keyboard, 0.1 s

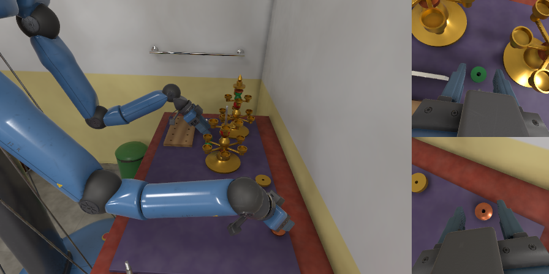R 212 512 405, 56 74 37, 55 0 -84, 58. L 15 509 863, 66 75 -3, -5 0 -100, 50. Base. Camera 596, 1 54 84, 100 -2 0

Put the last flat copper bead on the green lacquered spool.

L> d3 f10 s1
